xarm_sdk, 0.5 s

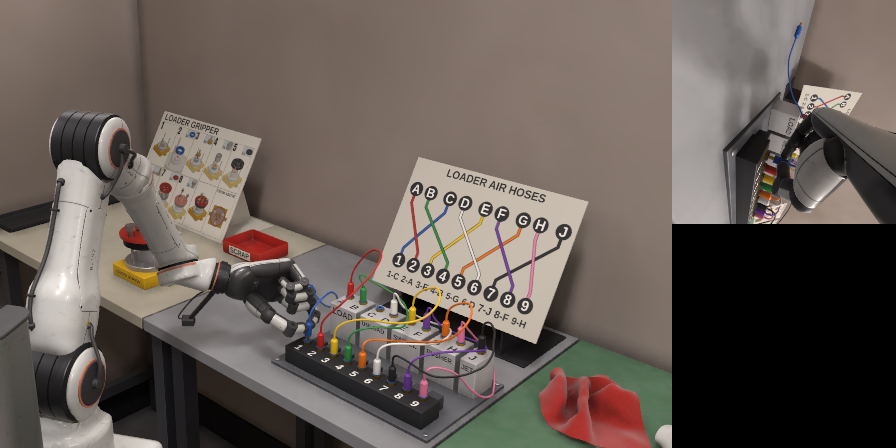R 513 -281 81, -33 -86 -39, 93 -36 -1, 0, tips 25 53 154, 26 79 156, 9 64 89, -15 61 79, -31 60 72. Base. Camera -938 -658 890, 91 21 -36, 23 -97 2
arm.set_servo_cartesian([513.0, -280.8, 80.9, -179.2, 66.8, 69.6])
arm.set_gripper_position(0)
arm.move_thumb(24.6, 52.5, 153.9)
arm.move_index(25.9, 79.3, 156.2)
arm.move_middle(9.2, 64.1, 88.8)
arm.move_ring(-14.6, 61.4, 79.3)
arm.move_little(-31.5, 59.8, 72.2)
base.move(0.0, 0.0, 0.0)

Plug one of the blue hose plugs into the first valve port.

arm.set_servo_cartesian([510.0, -278.6, 71.3, -186.6, 66.3, 62.9])
arm.set_gripper_position(3)
arm.move_thumb(28.7, 78.6, 139.8)
arm.move_index(31.0, 56.2, 142.2)
arm.move_middle(9.0, 64.1, 88.2)
arm.move_ring(-14.8, 61.6, 79.2)
arm.move_little(-30.7, 59.8, 72.3)
